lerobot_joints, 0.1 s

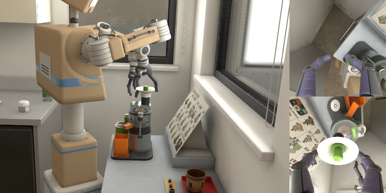R joints 106 0 -100 94 -68 -2 57, 413 13 1118, 28 21 -94, -62 78 -1, 104, tips 0 -61 147, 0 60 147. L joints 100 20 -126 66 -62 21 -121, 486 280 1013, 0 0 -100, 17 -99 0, 36, tips 0 26 146, 0 -26 147. Torso joints 648. Base. Camera -472 -1448 1525, 50 83 -26, 86 -51 4
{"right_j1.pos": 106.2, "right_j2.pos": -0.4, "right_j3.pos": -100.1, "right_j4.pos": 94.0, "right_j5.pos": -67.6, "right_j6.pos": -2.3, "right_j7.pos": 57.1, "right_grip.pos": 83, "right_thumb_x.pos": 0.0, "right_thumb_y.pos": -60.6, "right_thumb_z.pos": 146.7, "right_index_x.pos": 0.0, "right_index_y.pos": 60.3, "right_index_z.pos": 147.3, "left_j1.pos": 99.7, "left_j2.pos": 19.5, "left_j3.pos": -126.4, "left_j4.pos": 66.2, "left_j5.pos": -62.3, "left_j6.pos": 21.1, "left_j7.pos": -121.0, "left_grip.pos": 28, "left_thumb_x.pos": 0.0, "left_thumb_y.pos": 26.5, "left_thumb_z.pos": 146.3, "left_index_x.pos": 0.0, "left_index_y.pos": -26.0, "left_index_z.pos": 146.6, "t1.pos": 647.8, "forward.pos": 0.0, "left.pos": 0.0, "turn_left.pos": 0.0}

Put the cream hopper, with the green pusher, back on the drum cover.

{"right_j1.pos": 105.5, "right_j2.pos": -0.5, "right_j3.pos": -100.5, "right_j4.pos": 93.9, "right_j5.pos": -67.3, "right_j6.pos": -3.0, "right_j7.pos": 57.1, "right_grip.pos": 71, "right_thumb_x.pos": 0.0, "right_thumb_y.pos": -53.7, "right_thumb_z.pos": 147.6, "right_index_x.pos": 0.0, "right_index_y.pos": 50.1, "right_index_z.pos": 148.9, "left_j1.pos": 99.7, "left_j2.pos": 19.5, "left_j3.pos": -126.4, "left_j4.pos": 66.2, "left_j5.pos": -62.4, "left_j6.pos": 21.1, "left_j7.pos": -121.0, "left_grip.pos": 28, "left_thumb_x.pos": 0.0, "left_thumb_y.pos": 26.6, "left_thumb_z.pos": 146.3, "left_index_x.pos": 0.0, "left_index_y.pos": -25.4, "left_index_z.pos": 146.5, "t1.pos": 647.8, "forward.pos": 0.0, "left.pos": 0.0, "turn_left.pos": 0.0}
